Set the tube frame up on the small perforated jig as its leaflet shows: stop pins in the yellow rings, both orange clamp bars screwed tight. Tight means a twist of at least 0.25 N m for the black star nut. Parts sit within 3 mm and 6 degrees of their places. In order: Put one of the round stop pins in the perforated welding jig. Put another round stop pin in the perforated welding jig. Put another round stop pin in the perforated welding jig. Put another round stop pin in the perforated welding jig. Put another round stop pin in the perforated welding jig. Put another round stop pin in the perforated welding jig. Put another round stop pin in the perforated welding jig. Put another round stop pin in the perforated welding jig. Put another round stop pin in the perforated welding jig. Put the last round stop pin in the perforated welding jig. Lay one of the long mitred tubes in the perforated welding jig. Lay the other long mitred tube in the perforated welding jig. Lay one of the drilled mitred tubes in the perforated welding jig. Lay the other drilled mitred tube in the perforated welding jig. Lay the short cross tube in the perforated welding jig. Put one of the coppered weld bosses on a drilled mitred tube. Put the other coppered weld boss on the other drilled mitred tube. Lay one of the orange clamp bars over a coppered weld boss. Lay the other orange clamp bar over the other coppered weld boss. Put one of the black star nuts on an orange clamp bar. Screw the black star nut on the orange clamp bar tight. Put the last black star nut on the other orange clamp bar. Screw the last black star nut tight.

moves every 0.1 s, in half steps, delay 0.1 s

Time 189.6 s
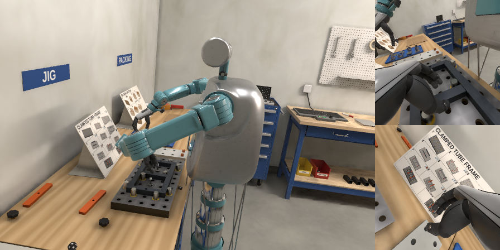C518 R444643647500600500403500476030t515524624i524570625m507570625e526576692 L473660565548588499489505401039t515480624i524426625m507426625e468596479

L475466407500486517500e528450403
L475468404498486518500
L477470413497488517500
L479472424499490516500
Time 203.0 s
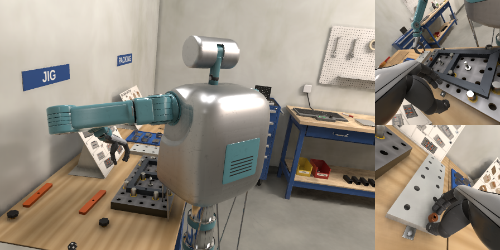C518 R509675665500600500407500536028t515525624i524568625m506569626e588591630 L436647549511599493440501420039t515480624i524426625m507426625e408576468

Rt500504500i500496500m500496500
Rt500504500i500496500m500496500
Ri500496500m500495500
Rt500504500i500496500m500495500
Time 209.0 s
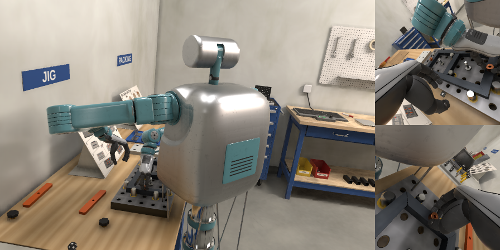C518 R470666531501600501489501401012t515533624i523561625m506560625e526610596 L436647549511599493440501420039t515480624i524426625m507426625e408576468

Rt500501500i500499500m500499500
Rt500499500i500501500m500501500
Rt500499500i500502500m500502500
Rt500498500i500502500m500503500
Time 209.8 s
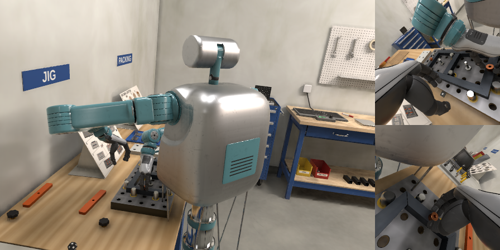C518 R470666531501600501489501401022t515528624i524566625m506566625e526610596 L436647549511599493440501420047t514484624i524422625m507422625e408576468

hold
R500494500 L499502498500502500500
R500468500 L494508492500510500500
R504446505500502500500 L487514482501520502500
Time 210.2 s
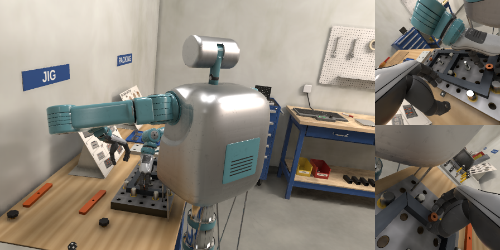C518 R470665531501600501489501401027t515526624i524568625m506568625e526609596 L436647549511599493439501421047t514484624i524422625m507422625e408576468

R514444527500510500500 L483518473502528503500
R527456554499518498500 L480522470502534503500
R540470579497526500500 L479526468502536503500
R548482594498532501500 L478526466502536503500
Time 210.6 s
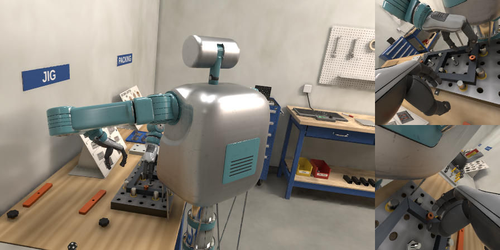C518 R474654538501600500480500402027t515526624i524568625m506568625e529606604 L432651543508599493423501436047t515484624i524422625m507422625e409577467

R552488598500536500500 L477526465502536503500
R552488598500536497500 L477526465502536503500
R553488600500534497500 L477526465504538502500e499502508
R551490601500534500500 L477526465504538502500
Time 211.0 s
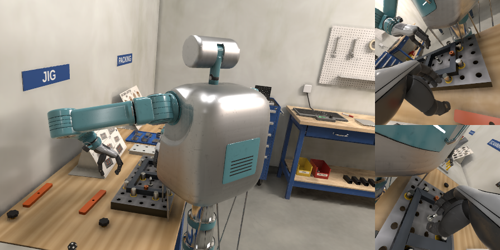C518 R485651559500600500455500411027t515526624i524568625m506568625e550605619 L427657535504600494409501458047t515484624i524422625m507422625e409579468

R550490600500534500500e604472538 L477526465504536502500
R552488598500534500500 L479528464502536503500
R550486600500534500500 L477526465502538503500
R552490598502534499500 L477526465504538502500
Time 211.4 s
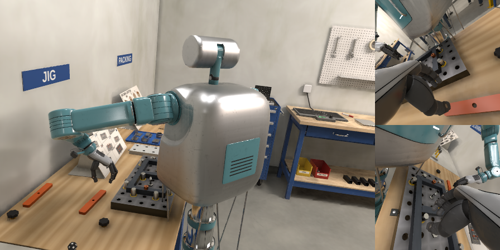C518 R496648581500600500434500425027t515526624i524568625m506568625e573599628 L422663528501600496401501485047t515484624i524422625m507422625e409581469

R551490601502534499500 L477526465503536500500
R551488601500534500500 L477526465503534500500
R552488598499534498500 L479528468503532500500
R550488597499534498500 L484530475503528500500
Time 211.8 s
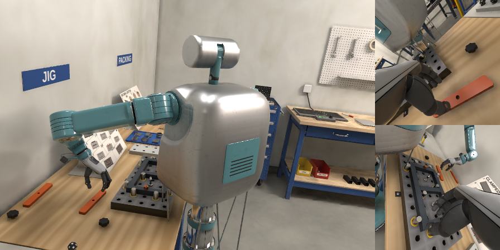C518 R505646600500600500419500442027t515526624i524568625m506568625e593592629 L418667521500600498400500508047t515484624i524422625m507422625e409583471

R545490589500532500500 L489536485501516502500
R539490578502528499500 L496536495501506502500
R532492561502520499500 L499524498
R522494544500514500500
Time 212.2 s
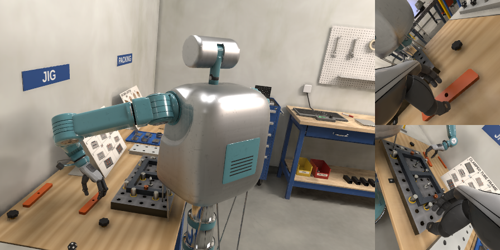C518 R516643620500600500407500464027t515526624i524568625m506568625e607586626 L415675518500600500402500521047t515484624i524422625m507422625e409586473

R512498523500508500500
hold
hold
L500502500t501499500i500501500
L500512500m500501500
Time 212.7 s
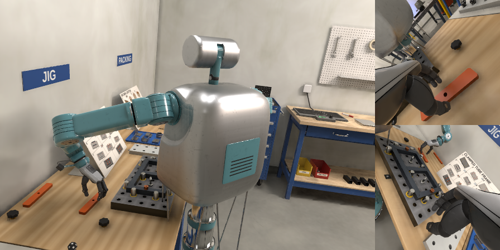C518 R518643625500600500405500469027t515526624i524568625m506568625e610584625 L415676518500600500402500521047t515484624i524422625m507422625e409586473

L501522502t501494500i500503500m500502500
L500524500t500498501e499508516
L500522500t500498500
L498514501500500500500t500492499i500505499m499505499
